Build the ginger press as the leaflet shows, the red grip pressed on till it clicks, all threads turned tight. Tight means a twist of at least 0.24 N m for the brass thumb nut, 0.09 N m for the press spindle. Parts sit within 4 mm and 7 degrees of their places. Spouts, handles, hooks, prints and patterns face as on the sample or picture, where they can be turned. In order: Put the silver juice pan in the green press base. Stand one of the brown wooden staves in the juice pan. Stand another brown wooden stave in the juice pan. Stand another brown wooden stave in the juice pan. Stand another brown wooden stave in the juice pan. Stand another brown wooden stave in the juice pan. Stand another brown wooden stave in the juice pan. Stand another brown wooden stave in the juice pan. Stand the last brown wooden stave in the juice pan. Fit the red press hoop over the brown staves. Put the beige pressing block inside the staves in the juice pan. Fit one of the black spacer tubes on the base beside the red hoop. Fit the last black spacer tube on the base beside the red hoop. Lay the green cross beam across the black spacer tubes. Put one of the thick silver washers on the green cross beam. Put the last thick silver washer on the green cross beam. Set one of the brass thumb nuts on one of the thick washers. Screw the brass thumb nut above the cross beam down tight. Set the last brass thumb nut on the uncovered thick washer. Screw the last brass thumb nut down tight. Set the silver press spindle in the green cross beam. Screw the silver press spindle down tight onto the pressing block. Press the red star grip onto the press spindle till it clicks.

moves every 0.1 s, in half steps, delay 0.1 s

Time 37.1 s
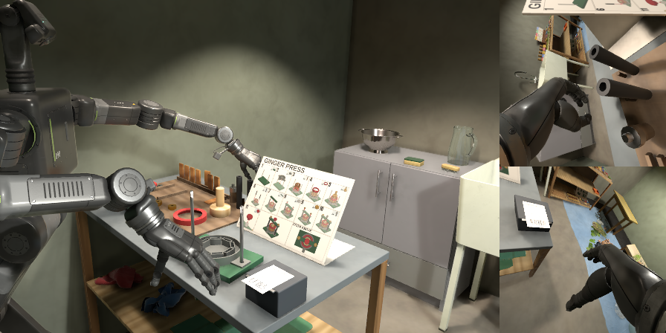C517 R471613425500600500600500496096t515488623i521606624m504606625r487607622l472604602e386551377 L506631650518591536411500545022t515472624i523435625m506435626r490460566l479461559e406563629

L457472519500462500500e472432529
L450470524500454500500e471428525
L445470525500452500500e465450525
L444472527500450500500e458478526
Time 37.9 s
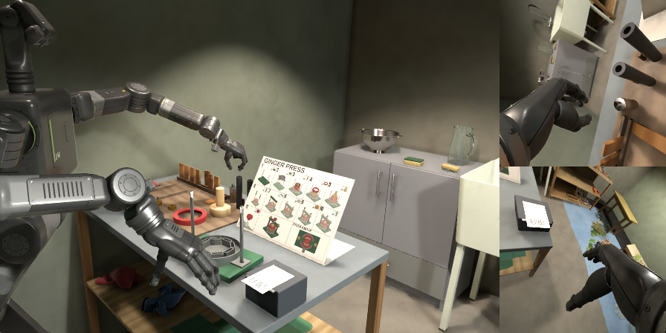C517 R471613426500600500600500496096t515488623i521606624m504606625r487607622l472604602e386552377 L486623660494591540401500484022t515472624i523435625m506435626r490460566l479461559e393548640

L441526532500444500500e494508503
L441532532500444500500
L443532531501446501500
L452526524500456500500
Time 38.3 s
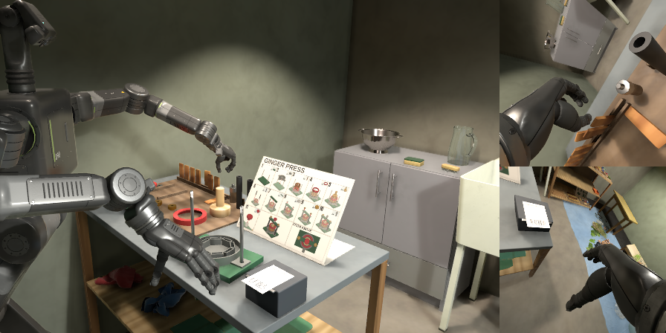C517 R471613425500600500600500496096t515488623i521606624m504606625r487607622l472604602e386552377 L473628666479591535414500448022t515472624i523435625m506435626r490460566l479461559e391549641

L466518518500468500500
L479510510500482500500
hold
hold
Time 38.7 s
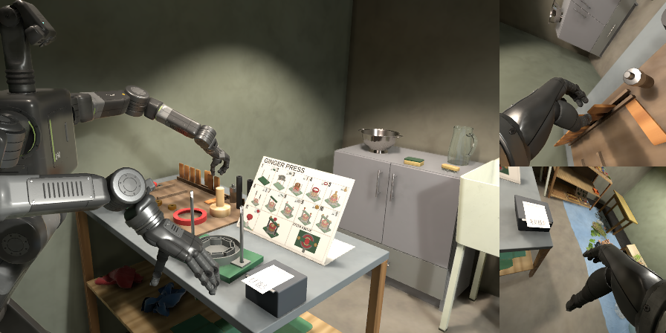C517 R471613426500600500600500496096t515488623i521606624m504606625r487607622l472604602e386552377 L467632669473591530426500432022t515472624i523435625m506435626r490460566l479461559e391552641

L500498500
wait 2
L500506500
L500516500499498501500
L500528500
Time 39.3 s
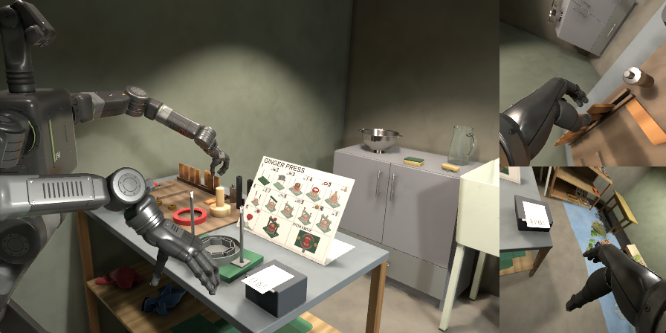C517 R471613426500600500600500496096t515488623i521606624m504606625r487607622l472604602e386552377 L467633670473591530426500433022t515472624i523435625m506435626r490460566l479461559e391552641

L500534500
L500528500
L500516500
L500506500
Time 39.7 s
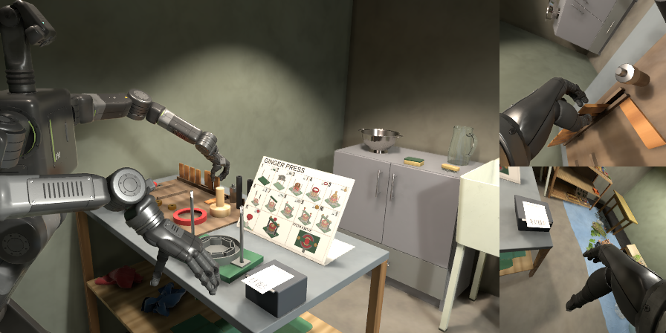C517 R471613426500600500600500496096t515488623i521606624m504606625r487607622l472604602e386552377 L467639670472591529427499432022t515472624i523435625m506435626r490460566l479461559e393555639

hold
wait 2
Lt500495500i500504500m500506500
hold
hold
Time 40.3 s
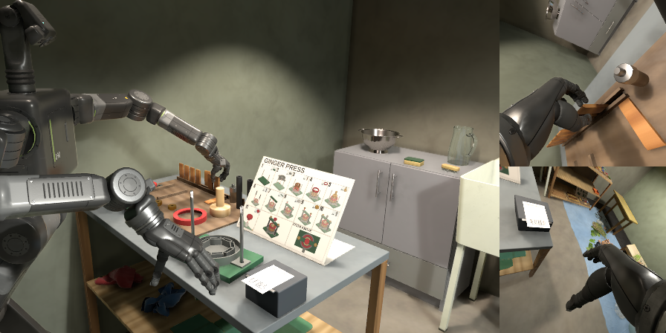C517 R471613425500600500600500496096t515488623i521606624m504606625r487607622l472604602e386552377 L467639670472591529427499432021t515471624i523435625m506435626r490460566l479461559e393555639

Lt500496500i500504500m500506499
Lt500496500m500506499
Lt500496500i500504500m500505500
Lt500496500i500504500m500505500
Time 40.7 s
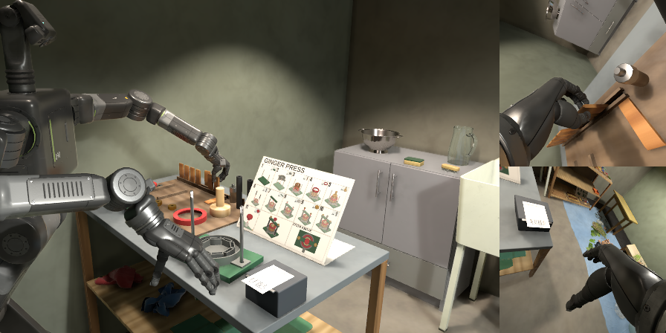C517 R471613425500600500600500496096t515488623i521606624m504606625r487607622l472604602e386552377 L467639670472591529427499432009t515466624i523440625m506444625r490460566l479461559e393555639

Lt500501500i500504500m500499500
Li500504500
hold
Lt501489497i500502499m500506498r500500499
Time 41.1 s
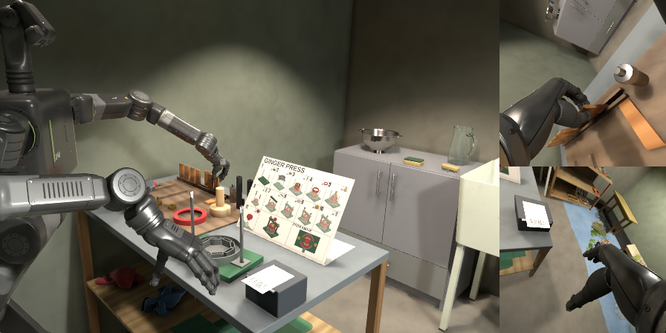C517 R471613425500600500600500496096t515488623i521606624m504606625r487607622l472604602e386552377 L467639670472591530427500432007t515466625i523444625m506444626r490460566l479461559e393555639

Lt502480494i499505498m499510497r500500497l500500497
Lt503475491i498508496m499512495
Lt502478492i498509496r500500497
L497492500i498510496m499512494r500500497l501499498
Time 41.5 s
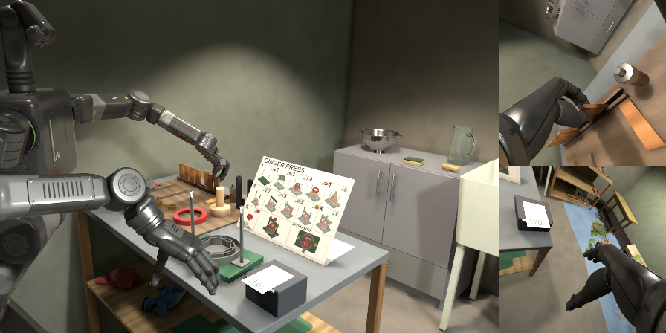C517 R471613425500600500600500496096t515488623i521606624m504606625r487607622l472604602e386552377 L467639670472591530427500432004t515463624i524444625m506445626r490460564l479461557e393555639

L497482500l501499498
L499460499r500500497l501499498e492476506
L501432496500502500500r500500497l500500498
L504414479500506500500
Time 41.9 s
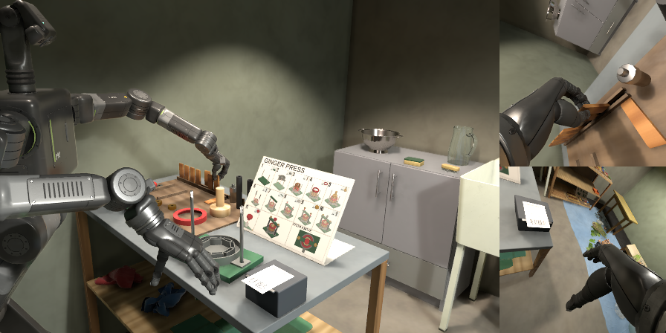C517 R471613426500600500600500496096t515488623i521606624m504606625r487607622l472604602e386551377 L467634670472591530427500432003t515463624i523444625m506445626r490460560l479459554e391551640

L507414452501514501500r500499497l500500498
L514426419503526500500
L520440392504536501500e494470500
L524450376504540501500r500499499l500499499e508474494
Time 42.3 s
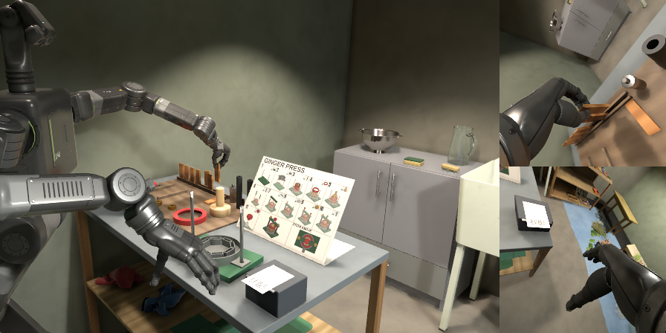C517 R471613426500600500600500496096t515488623i521606624m504606625r487607622l472604602e386551377 L469620661475591533421500439003t515463624i523444625m506445626r490459558l479459552e388547642

L525454369504542501500e520474488
L527456368504542501500
L527454368504542501500r499499499
L523456369504542501500
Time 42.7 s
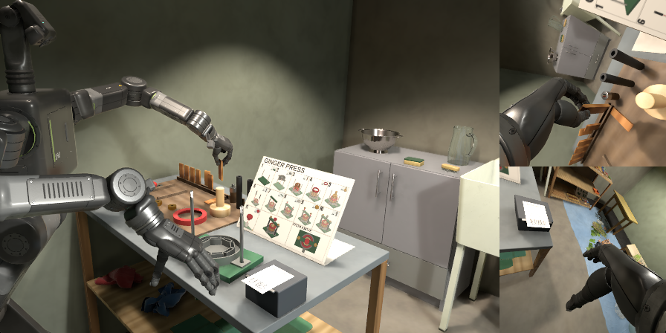C517 R471613425500600500600500496096t515488623i521606624m504606625r487607622l472604602e386552377 L474610636485590542407502464003t515463624i523444625m506446626r490458557l478459551e391542640

L520458369503542500500e533474477
L510466368503542500500e538476472
L496480366503540500500e538482472
L483492367503540500500e536486471
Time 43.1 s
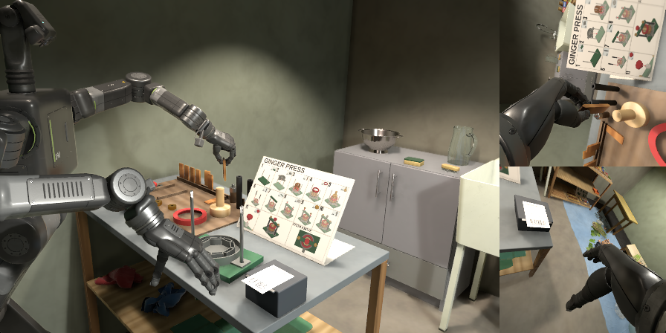C517 R471613425500600500600500496096t515488623i521606624m504606625r487607622l472604602e386552377 L479603610498588547400502493003t515463624i523444625m506446626r490458556l478458551e398537636

L473502363501540499500e540490467
L469506365503540497500e543496464
L465506366503538497500e547498459
L466508365501540499500e553498448
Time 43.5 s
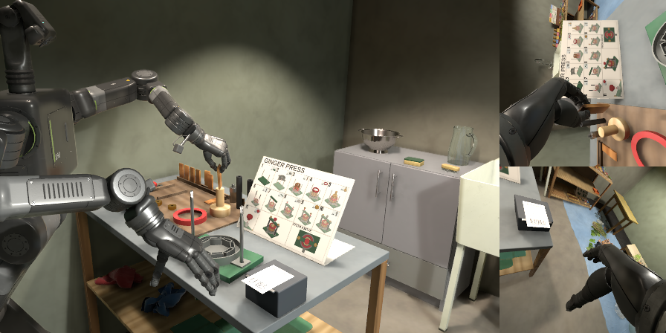C517 R471613425500600500600500496096t515488623i521606624m504606625r487607622l472604602e386552377 L475602583512587548402503520003t515463624i523444625m506446626r490458556l478458551e406535629

L466506368501538499500e555498439
L466508368503538500500e557502435
L469510373503536497500e555506431
L472528390501532499500e549516434
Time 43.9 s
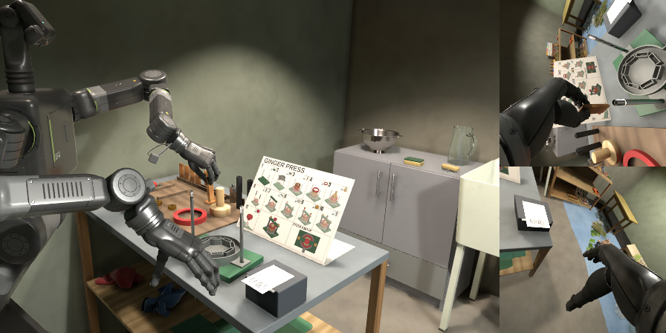C517 R471613425500600500600500496096t515488623i521606624m504606625r487607622l472604602e386551377 L469604556526586545411503545003t515463624i523444625m506446626r490458556l478458551e417535618

L478554418501524499500e543534441
L486580456500514500500e530554463
L494594483e519568477
L499586499t501480492m499512493r500499500e511560488
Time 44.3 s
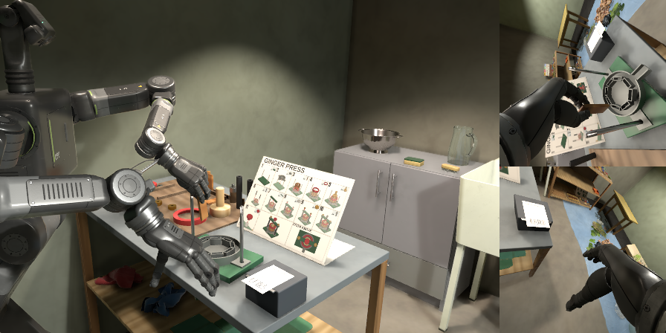C517 R471613425500600500600500496096t515488623i521606624m504606625r487607622l472604602e386551377 L466613538534585541420503560003t515463624i523444625m506446626r490458556l478458551e426541606

L499562504e507540490
L499530501e503522497
L497510500e501508499
hold
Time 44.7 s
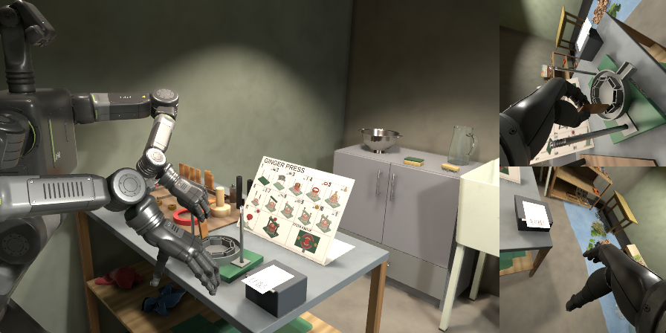C517 R471613425500600500600500496096t515488623i521606624m504606625r487607622l472604602e386552377 L466627537534585541421503561003t515463624i523445625m507446625r490457556l478458551e427550604

hold
hold
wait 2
L500502503501506501500
L502506504503512503500
